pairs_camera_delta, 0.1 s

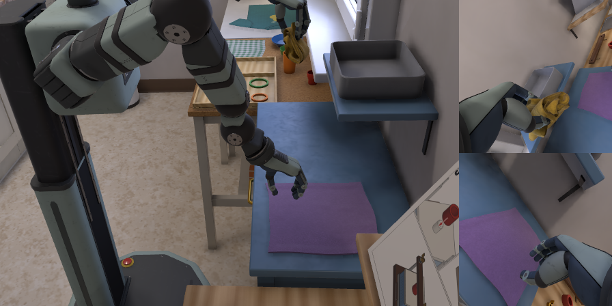R 124 83 1009, 6 83 56, 100 -7 -1, 30, tips 12 18 104, 18 61 105, 3 61 106, -11 61 102. L 156 -281 1066, 24 85 46, -86 -4 52, 13, tips 12 -21 105, 21 -46 106, 3 -46 106, -11 -41 104. Base. Camera 1537, -6 -83 -56

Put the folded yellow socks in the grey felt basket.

R: position x=+0 y=+0 z=+0 grip=+1 thumb thumb_x=+0 thumb_y=+0 thumb_z=+0 index index_x=+0 index_y=+0 index_z=+0 middle middle_x=+0 middle_y=+0 middle_z=+0 ring ring_x=+0 ring_y=-1 ring_z=+0 | L: position x=+26 y=+0 z=-11 grip=-13 thumb thumb_x=+3 thumb_y=-25 thumb_z=-7 index index_x=-4 index_y=+14 index_z=-6 middle middle_x=+0 middle_y=+7 middle_z=-3 ring ring_x=+1 ring_y=+5 ring_z=-2 | base forward=+0 left=+0 turn_left=+0.0
